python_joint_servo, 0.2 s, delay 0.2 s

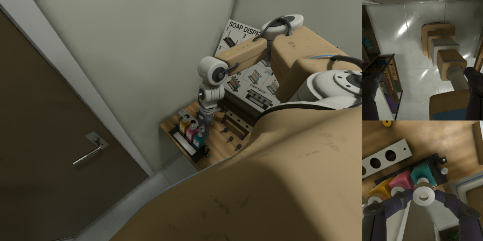R joints 85 58 -110 129 -72 -17 4, 256 -334 1041, -1 0 -100, -90 44 1, 27, tips 0 -20 146, 0 23 146. L joints 143 20 -122 95 -84 57 -119, 332 230 1363, -18 0 -98, 0 -100 0, 126, tips 0 75 146, 0 -74 147. Torso joints 722. Base. Head -40 55. Camera 70 -48 1581, 44 -37 -82, -64 -77 0
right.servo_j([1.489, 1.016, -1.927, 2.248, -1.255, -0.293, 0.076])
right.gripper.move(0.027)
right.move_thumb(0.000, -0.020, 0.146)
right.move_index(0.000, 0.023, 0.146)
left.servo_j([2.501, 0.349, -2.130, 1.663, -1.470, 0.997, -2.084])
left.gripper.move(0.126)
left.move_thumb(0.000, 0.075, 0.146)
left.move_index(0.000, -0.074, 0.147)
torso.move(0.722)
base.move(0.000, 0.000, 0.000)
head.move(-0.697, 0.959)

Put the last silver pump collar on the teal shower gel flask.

right.servo_j([1.397, 0.996, -1.945, 2.166, -1.175, -0.361, -0.001])
right.gripper.move(0.013)
right.move_thumb(0.000, -0.008, 0.141)
right.move_index(0.000, 0.003, 0.139)
left.servo_j([2.501, 0.350, -2.129, 1.664, -1.470, 0.997, -2.084])
